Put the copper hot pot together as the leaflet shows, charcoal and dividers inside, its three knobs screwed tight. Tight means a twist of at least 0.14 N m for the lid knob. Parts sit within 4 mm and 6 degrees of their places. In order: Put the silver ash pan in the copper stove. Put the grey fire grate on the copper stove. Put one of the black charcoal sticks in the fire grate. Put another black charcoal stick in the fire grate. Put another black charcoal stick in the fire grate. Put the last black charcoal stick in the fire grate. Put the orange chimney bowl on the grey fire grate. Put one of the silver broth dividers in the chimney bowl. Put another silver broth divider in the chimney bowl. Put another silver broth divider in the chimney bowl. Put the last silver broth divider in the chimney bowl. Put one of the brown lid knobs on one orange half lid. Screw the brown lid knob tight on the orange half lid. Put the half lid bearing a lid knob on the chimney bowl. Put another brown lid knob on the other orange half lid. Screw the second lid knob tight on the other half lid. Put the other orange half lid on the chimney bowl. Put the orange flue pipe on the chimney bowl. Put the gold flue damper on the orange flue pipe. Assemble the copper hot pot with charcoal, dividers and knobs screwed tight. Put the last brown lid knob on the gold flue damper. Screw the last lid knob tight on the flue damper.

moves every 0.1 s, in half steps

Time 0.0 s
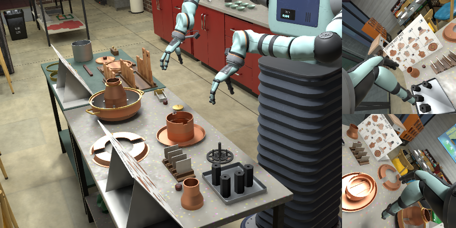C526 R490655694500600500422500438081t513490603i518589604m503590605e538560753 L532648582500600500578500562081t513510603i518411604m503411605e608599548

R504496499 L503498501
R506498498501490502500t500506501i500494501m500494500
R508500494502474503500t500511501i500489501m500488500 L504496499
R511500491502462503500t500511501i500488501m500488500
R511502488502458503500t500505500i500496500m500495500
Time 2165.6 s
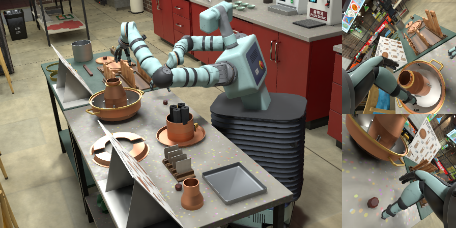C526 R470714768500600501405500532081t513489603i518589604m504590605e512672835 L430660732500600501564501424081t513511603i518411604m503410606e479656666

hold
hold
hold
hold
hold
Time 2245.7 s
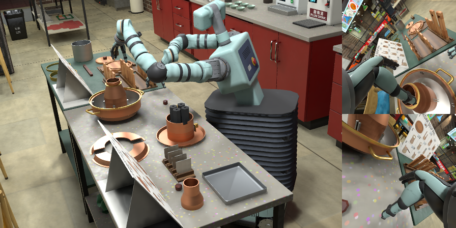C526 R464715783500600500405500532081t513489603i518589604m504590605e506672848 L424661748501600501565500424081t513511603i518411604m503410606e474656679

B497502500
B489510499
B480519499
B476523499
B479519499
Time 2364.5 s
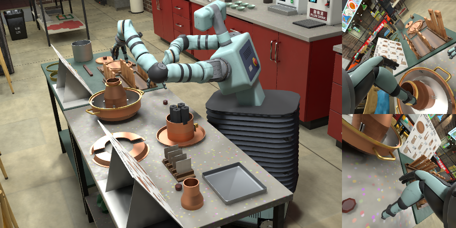C526 R465715781500600499405501532081t513489603i518589604m504590605e508672842 L425661746501600500564499424081t513511603i518411604m503410606e477656673

B477523499
B486513499
hold
hold
hold
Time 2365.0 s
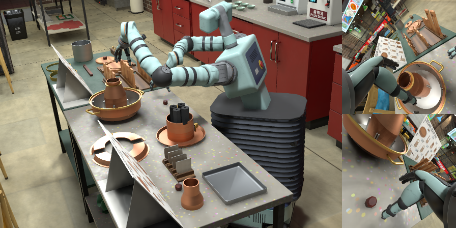C526 R469715771500600499405500533081t513489603i518589604m504590605e512673835 L430661736501600500564500423081t513511603i518411604m503410606e479656666

hold
hold
hold
hold
R501498504
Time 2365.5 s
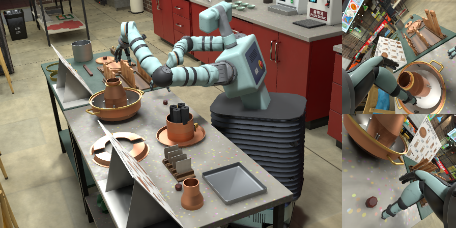C526 R470715770500600500405500532081t513489603i518589604m504590605e512673834 L430661734501600501564500423081t513511603i518411604m503410606e480656666

hold
hold
B501499500
B507493501
B516484502
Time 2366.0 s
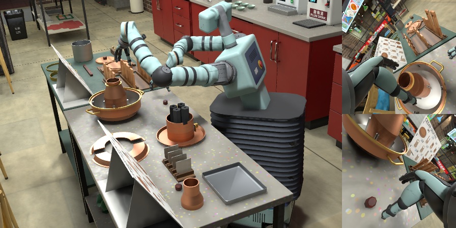C526 R469714770500600500405500532081t513489603i518589604m504590605e511672836 L430660735500600501564501423081t513511603i518411604m503410606e479656667

B522477502
B523476502
B516484501
hold
hold
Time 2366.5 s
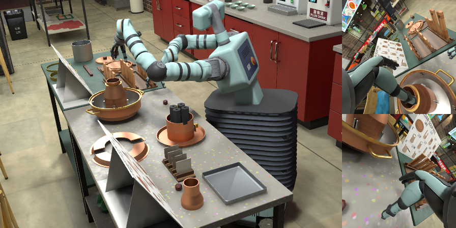C526 R463715784501600499405501532081t513489603i518589604m504590605e506672847 L424661750501600500565499424081t513511603i518411604m503410606e475656678

hold
hold
hold
hold
hold
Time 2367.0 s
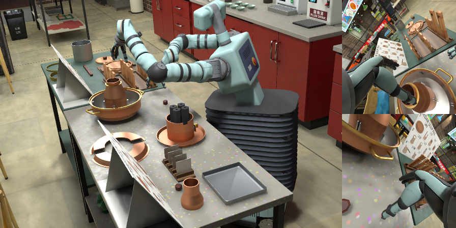C526 R464715783500600500405500532081t513489603i518589604m504590605e506673847 L424661748501600500565500424081t513511603i518411604m503410606e475656679

L507494496
hold
hold
hold
hold
